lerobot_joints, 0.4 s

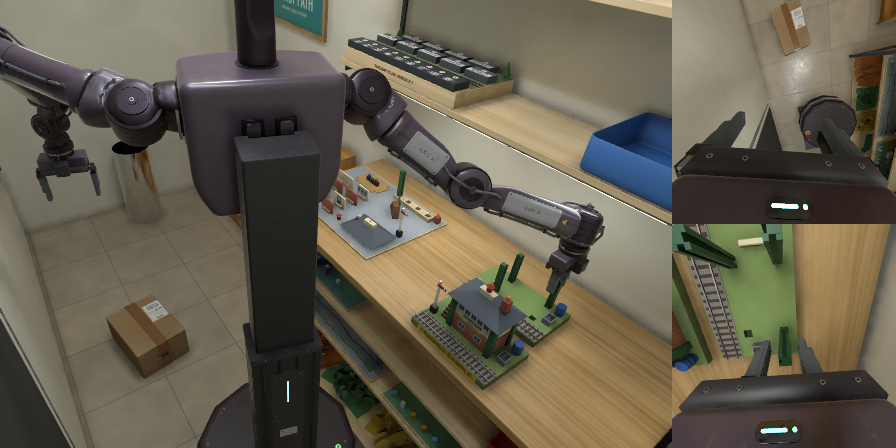R joints -38 41 115 28 -59 -67 -71, -144 -744 101, 0 -1 -100, 31 -95 1, 37. L joints -49 121 13 95 -48 17 118, 436 460 209, 0 0 -100, 0 -100 0, 110. Torso joints 896. Base. Camera -814 142 941, 76 -28 -59, -31 -95 5
{"right_j1.pos": -37.8, "right_j2.pos": 41.0, "right_j3.pos": 115.3, "right_j4.pos": 27.5, "right_j5.pos": -59.0, "right_j6.pos": -66.8, "right_j7.pos": -71.3, "right_grip.pos": 34, "left_j1.pos": -49.0, "left_j2.pos": 121.3, "left_j3.pos": 12.7, "left_j4.pos": 94.9, "left_j5.pos": -48.0, "left_j6.pos": 16.7, "left_j7.pos": 118.5, "left_grip.pos": 100, "t1.pos": 895.7, "forward.pos": 0.0, "left.pos": 0.0, "turn_left.pos": 0.0}

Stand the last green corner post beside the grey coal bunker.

{"right_j1.pos": -17.0, "right_j2.pos": 32.1, "right_j3.pos": 118.8, "right_j4.pos": 59.2, "right_j5.pos": -73.5, "right_j6.pos": -88.1, "right_j7.pos": -52.7, "right_grip.pos": 34, "left_j1.pos": -49.2, "left_j2.pos": 121.4, "left_j3.pos": 12.7, "left_j4.pos": 94.8, "left_j5.pos": -47.9, "left_j6.pos": 16.8, "left_j7.pos": 118.5, "left_grip.pos": 100, "t1.pos": 896.1, "forward.pos": -0.1, "left.pos": 0.0, "turn_left.pos": 0.0}
